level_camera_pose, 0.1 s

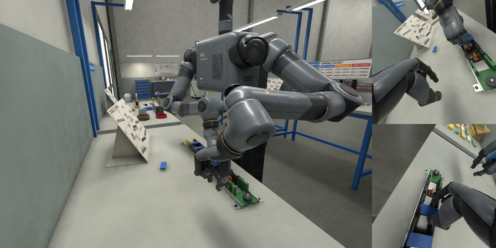R 121 343 659, 6 97 25, 10 24 -97, 10, tips 16 27 123, 25 62 124, 6 45 64, -13 42 57. L 66 290 438, -3 100 3, 62 4 -78, 12, tips 17 -26 123, 25 -66 125, 6 -44 75, -13 -40 67. Base. Camera 410, -1 27 96, 100 3 0
R530586415506597525510524403010t500500500i500500500m500500500r500500500 L516572359497600503562504422012t500500500i500500500m500500500r500500500 B500500500

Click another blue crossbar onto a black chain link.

R531586415506597524509523403000t504518495i499484494 Lr500501499
